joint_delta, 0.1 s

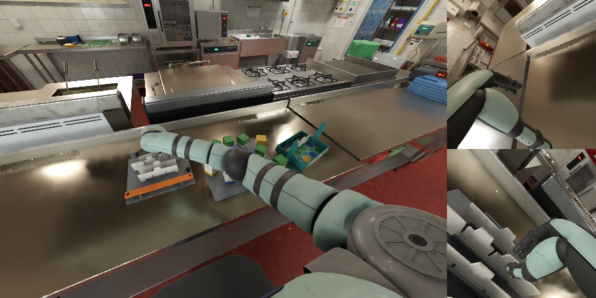R joints 72 6 -52 52 45 -81 81, 633 45 76, 7 0 -100, 100 0 7, 16, tips 13 25 104, 17 53 105, 4 54 105. L joints 130 113 -112 111 -133 95 -148, 420 504 335, 0 0 -100, -77 -64 0, 81, tips 13 10 103, 18 -89 104, 3 -90 105. Torso joints 296. Base. Head -22 41. Camera 109 -29 567, 65 -28 -71, -37 -93 3

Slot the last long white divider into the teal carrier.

R496496496489492516496499t500500500i500500500m500500500 B500500500 E501500
